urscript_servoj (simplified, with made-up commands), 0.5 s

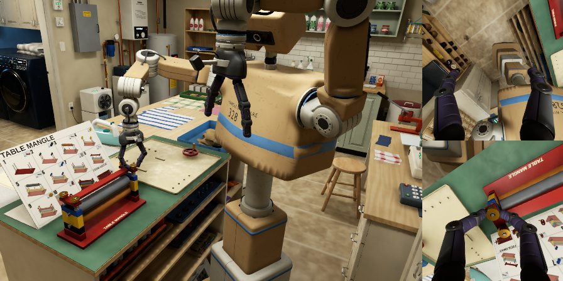R joints 103 41 -115 103 -72 6 150, 387 -307 179, 0 0 -100, 100 1 0, 21, tips 0 -19 146, 0 19 146. L joints 164 11 -140 91 -72 71 -123, 340 231 521, 0 0 -100, 0 -100 0, 126, tips 0 75 146, 0 -74 147. Torso joints 688. Base. Camera 704 741 725, -50 -78 -38, -85 53 4
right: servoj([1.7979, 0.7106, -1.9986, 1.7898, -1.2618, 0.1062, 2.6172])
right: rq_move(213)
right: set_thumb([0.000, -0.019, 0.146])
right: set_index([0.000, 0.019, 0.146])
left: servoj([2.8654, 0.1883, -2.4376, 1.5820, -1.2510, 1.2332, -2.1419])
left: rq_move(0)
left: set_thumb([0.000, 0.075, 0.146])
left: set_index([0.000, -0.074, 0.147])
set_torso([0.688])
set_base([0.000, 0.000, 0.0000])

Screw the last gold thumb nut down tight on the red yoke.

right: servoj([1.8446, 0.6979, -2.0761, 1.8026, -1.2023, 0.1273, 1.9286])
right: rq_move(189)
right: set_thumb([0.000, -0.026, 0.146])
right: set_index([0.000, 0.025, 0.147])
